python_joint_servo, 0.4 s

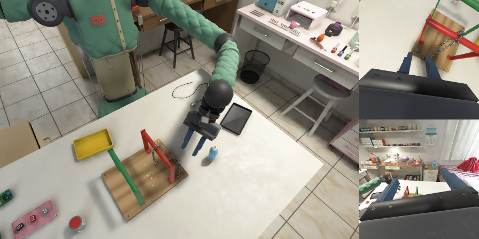R joints 10 106 28 137 58 -43 -124, 596 -339 1370, 97 23 -7, 24 -95 21, 110. L joints 73 28 -62 83 84 -70 161, 950 5 931, 23 -58 -78, -92 -39 1, 34. Torso joints 544. Camera 1198 -200 1523, -50 32 -80, 50 86 3
right.servo_j([0.173, 1.854, 0.485, 2.388, 1.017, -0.749, -2.167])
right.gripper.move(0.110)
left.servo_j([1.276, 0.482, -1.084, 1.441, 1.471, -1.226, 2.817])
left.gripper.move(0.034)
torso.move(0.544)

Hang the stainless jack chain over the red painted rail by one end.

left.servo_j([1.269, 0.439, -1.133, 1.391, 1.433, -1.202, 2.814])
